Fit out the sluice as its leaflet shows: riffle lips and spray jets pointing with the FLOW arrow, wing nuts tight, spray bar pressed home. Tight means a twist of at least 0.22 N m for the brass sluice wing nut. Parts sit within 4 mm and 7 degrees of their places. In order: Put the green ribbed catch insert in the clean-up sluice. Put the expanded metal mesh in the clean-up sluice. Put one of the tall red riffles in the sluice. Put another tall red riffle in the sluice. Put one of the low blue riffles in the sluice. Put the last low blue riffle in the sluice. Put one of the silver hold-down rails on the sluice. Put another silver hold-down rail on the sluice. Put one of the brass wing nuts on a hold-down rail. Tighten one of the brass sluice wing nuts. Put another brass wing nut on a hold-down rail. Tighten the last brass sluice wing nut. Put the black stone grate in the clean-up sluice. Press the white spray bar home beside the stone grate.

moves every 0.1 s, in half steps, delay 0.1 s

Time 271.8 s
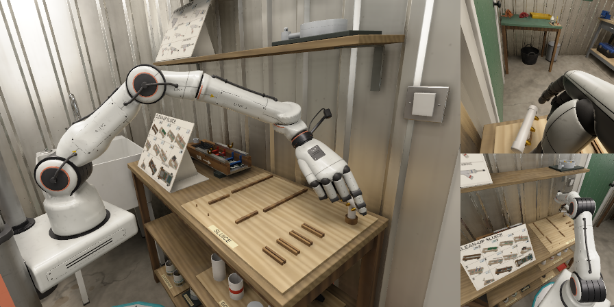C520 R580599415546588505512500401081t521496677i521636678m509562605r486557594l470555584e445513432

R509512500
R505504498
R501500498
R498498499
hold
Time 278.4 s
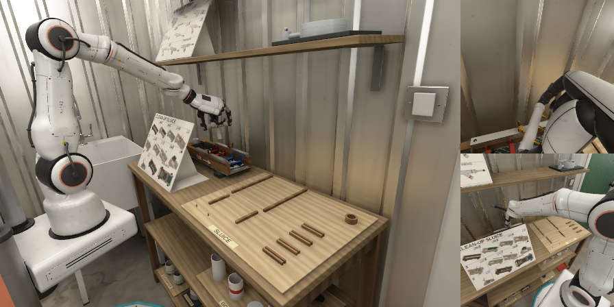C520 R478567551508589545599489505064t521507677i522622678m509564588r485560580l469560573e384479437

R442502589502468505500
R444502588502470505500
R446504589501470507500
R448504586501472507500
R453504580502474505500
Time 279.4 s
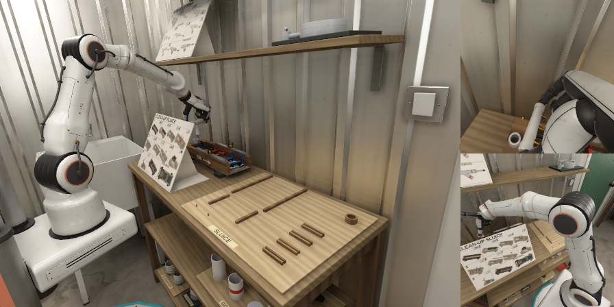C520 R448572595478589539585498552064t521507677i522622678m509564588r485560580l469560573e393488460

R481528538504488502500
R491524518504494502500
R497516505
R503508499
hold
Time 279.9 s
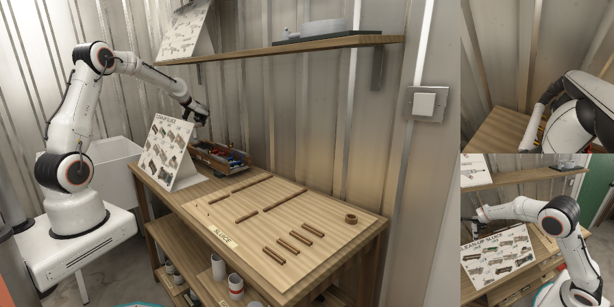C520 R445578601475589538582498557064t521507677i522622678m509564588r485560580l469560573e394491465

hold
hold
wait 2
R503498495
hold
Rt503534497r500501499
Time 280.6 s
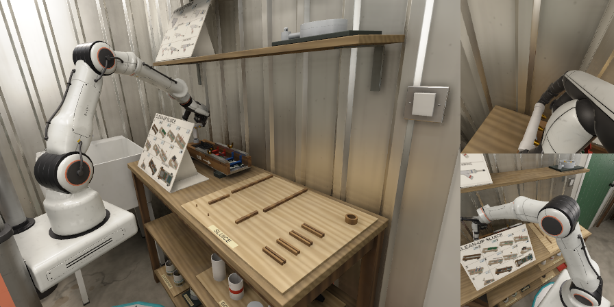C520 R446578601475589539582498557064t521507677i522622678m509564588r485560580l469560573e395491465

hold
hold
R499500497
R500504500498500499500
R500508500
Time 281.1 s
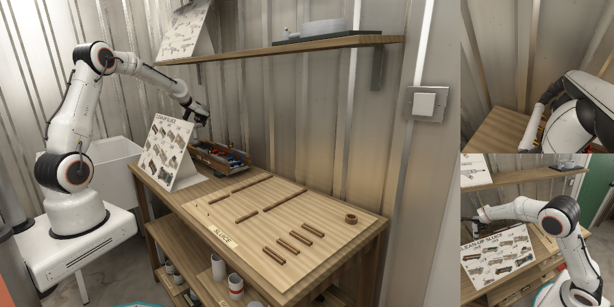C520 R446579601475589538582498557064t522507677i522622678m509564588r486561579l469560572e395491465

R498508499
R499510497500498500500
R499510497
R501510498
R501508498
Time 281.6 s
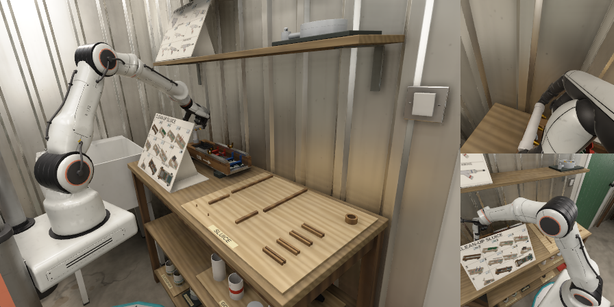C520 R445582601475589538581499558064t522507677i522622678m509564588r486561579l469560572e395492466

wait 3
R499498497
hold
R499500497
R501502498
R501506498
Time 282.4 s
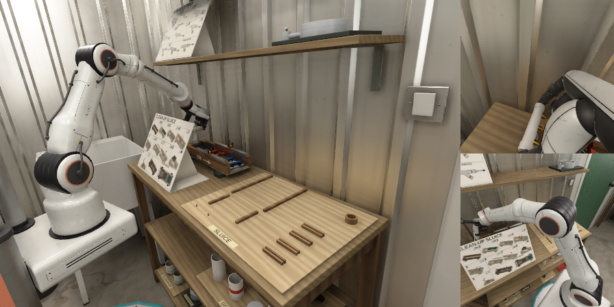C520 R446583601475589538581498558064t522507677i522622678m509564588r486561579l469560572e395492466

R502508496
R502510496t501534497
R499510497
R499510497
R499516497
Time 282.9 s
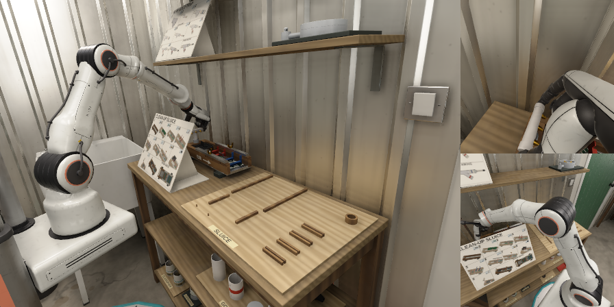C520 R446585601475589538581498558065t523507677i522621678m509564588r486561579l469560572e396492467

R499520497
R499524497
R499528497
R499532497
R497536496
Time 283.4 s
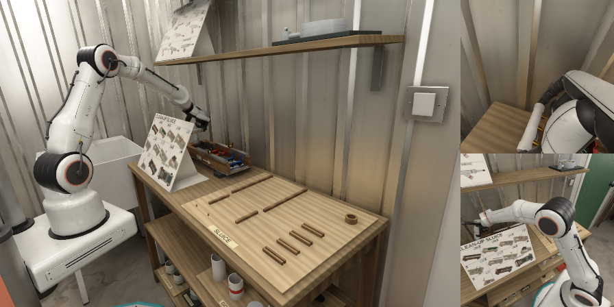C520 R446586601475589539581498558065t524505676i522620678m509564588r486561579l469560572e396493467

R497540496
R500500500500500500500
R498498499498500499500
R498502499
hold
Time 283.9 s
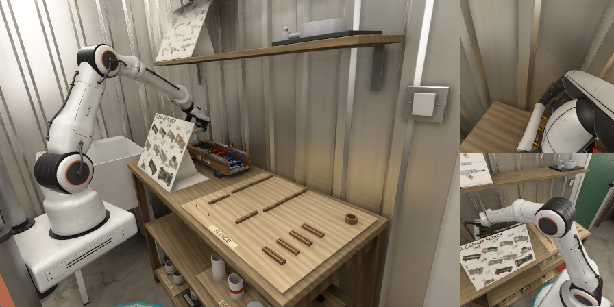C520 R446585601475589538581498558065t523506676i521620678m509564588r486561579l469560572e396493467

hold
hold
R499498497500502500500
R499494497
R499492497
R499490497
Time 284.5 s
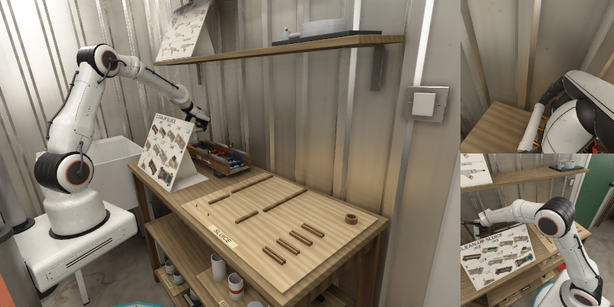C520 R446585601475589538582499557065t522506676i522620678m509564588r486561579l469560572e396492467

R499490497
Rt503535498
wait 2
R499496497t501518500i501484499
R499500497t500499500i500499500
Rt500499500i500501500
Rt500498500i500501500
Rt500498500i500501500
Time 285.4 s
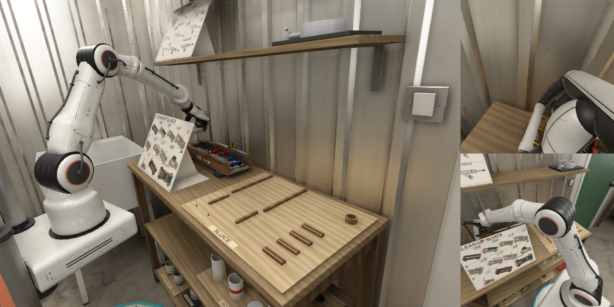C520 R446585601475589538582498558069t522503676i521624678m509564588r486561579l469560572e396492467

Rt500498500i500502500
Rt500493500i501510500m500498506r500498505l501497503
Ri501512500m500497510l500498504
Rt500497500i501508500m500499512r500498510l501497508
Ri500502500m500500509r500498507l501500505
R502488496m500501506r500500505l501500503
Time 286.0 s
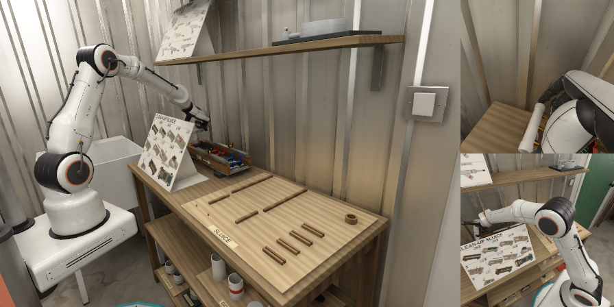C520 R446585601475589538582498558080t522497676i522635678m509562601r486558589l469556580e396492467

R501470494t500501500m500500504r500500503l500500502
R505458478500498500500r500500503l500500502
R510460449l500500502
R518470424500498500500r500499502l501500502
R520476411501496498500
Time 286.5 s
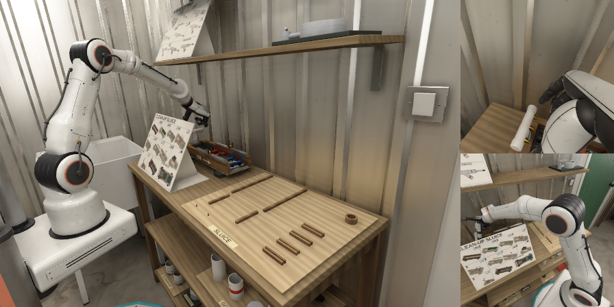C520 R448577592475589538581498558079t522498676i521635678m509562605r486557593l469556583e394487458

R523486413
R526492421500496500500l500499501
R530496423
R531496426499496502500
R533494429
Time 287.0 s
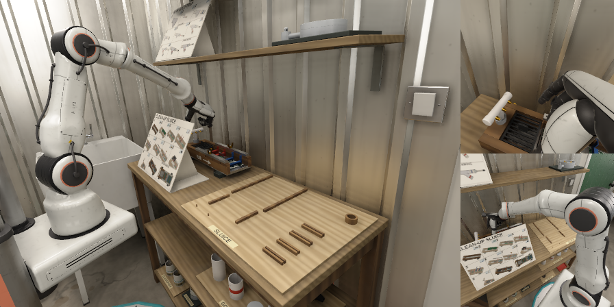C520 R456575570475589538580496560079t522498676i521635678m509562605r486557594l469555584e391482445

R539496428500496500500
R542498420
R545498420502496501500
R549498415503496499500
R554498411501496498500
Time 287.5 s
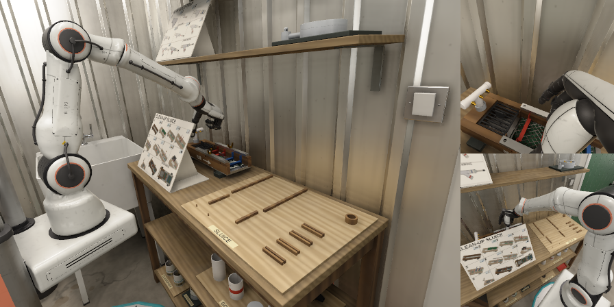C520 R468574550474588539578495563079t522498676i521635678m509562605r486557594l469555584e391480437

R557498408500496500500
R559500409500496500500
R562500412500496500500
R565500416500496500500
R568502422500496500500
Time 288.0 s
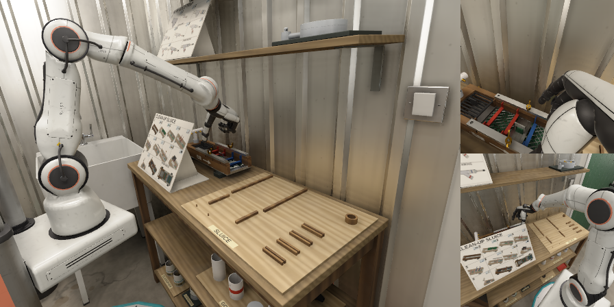C520 R485574526474588540575493565079t522498676i521635678m509562605r486557594l469555584e395481433

R572500433500496500500
R566500448500496500500
R556500459
R540500473501498498500
R524498483
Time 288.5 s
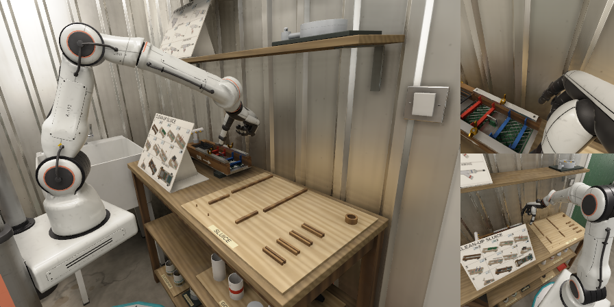C520 R502574513473588539573492568079t522498676i521635678m509562605r486557594l469555584e407484433

R513498491
hold
hold
hold
hold
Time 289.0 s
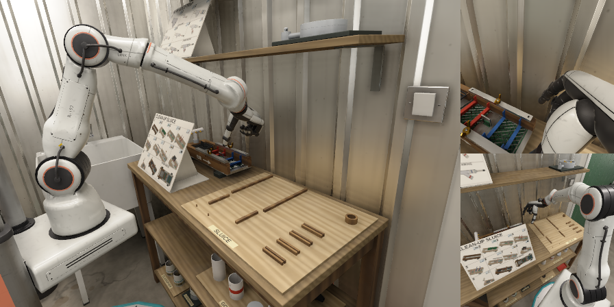C520 R504574512473588539573492568079t522498676i521635678m509562605r486557594l469555584e408485433

hold
R496498500
R495498502
hold
hold
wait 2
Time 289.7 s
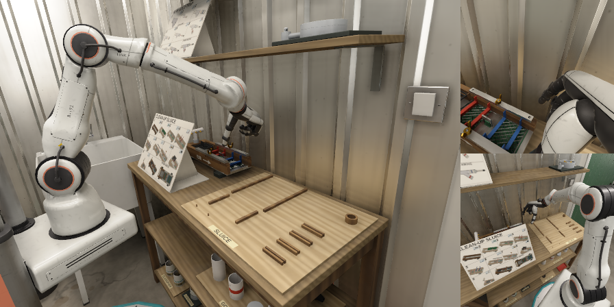C520 R503574512473588539573492568079t522498676i521635678m509562605r486557594l469555584e408485433

hold
hold
hold
hold
hold
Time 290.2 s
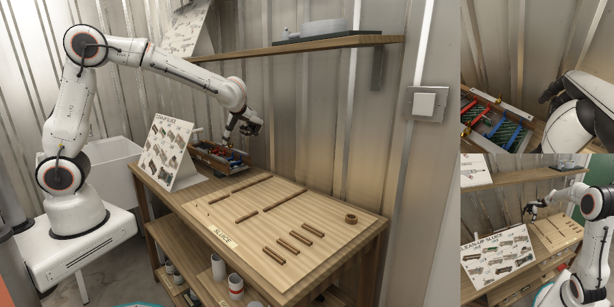C520 R504574512473588539573492568079t522498676i521635678m509562605r486557594l469555584e408485433

done
